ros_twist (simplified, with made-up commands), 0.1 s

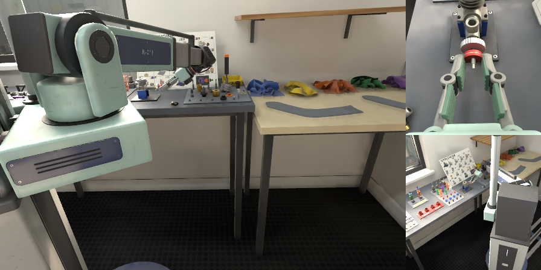R 374 479 902, -74 41 -53, 48 88 0, 22. Base. Camera 68 -543 1161, 39 81 -44, 89 -45 -5

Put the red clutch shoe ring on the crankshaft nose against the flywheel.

twist: {linear: {x: -0.013, y: 0.007, z: 0.000}, angular: {x: 0.00, y: 0.00, z: 0.00}}
gripper: {position: 0.000}
cmd_vel: {linear: {x: 0.000, y: 0.000}, angular: {z: 0.00}}
